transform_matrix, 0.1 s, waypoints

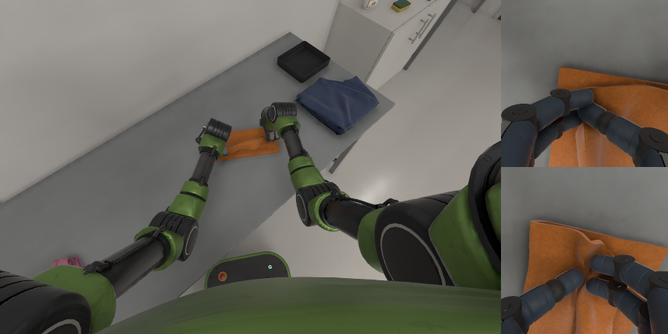R 644 -194 24, -3 0 -100, -96 -27 3, 3, tips 0 -10 140, 12 13 143, -12 8 143. L 603 18 30, -4 0 -100, 100 6 -4, 0, tips 0 3 140, 12 -1 142, -12 -7 145. Base. Camera 96 -12 883, 43 -8 -90, -18 -98 0
right matrix: 0.268 -0.963 -0.032 0.644 -0.963 -0.268 0.001 -0.194 -0.009 0.031 -0.999 0.024; gripper: 0.003; thumb: 0.000 -0.010 0.140; index: 0.012 0.013 0.143; middle: -0.012 0.008 0.143
left matrix: -0.061 0.997 -0.037 0.603 0.998 0.061 -0.001 0.018 0.001 -0.037 -0.999 0.030; gripper: 0.000; thumb: 0.000 0.003 0.140; index: 0.012 -0.001 0.142; middle: -0.012 -0.007 0.145
base: 0.000 0.000 0.000

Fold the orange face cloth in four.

right matrix: 0.273 -0.962 -0.030 0.644 -0.962 -0.273 0.001 -0.194 -0.009 0.028 -1.000 0.024; gripper: 0.012; thumb: 0.000 -0.015 0.144; index: 0.012 0.017 0.145; middle: -0.012 0.010 0.145
left matrix: -0.061 0.998 -0.033 0.604 0.998 0.061 -0.004 0.017 -0.002 -0.033 -0.999 0.030; thumb: 0.000 -0.012 0.131; index: 0.012 0.010 0.136; middle: -0.012 0.010 0.136
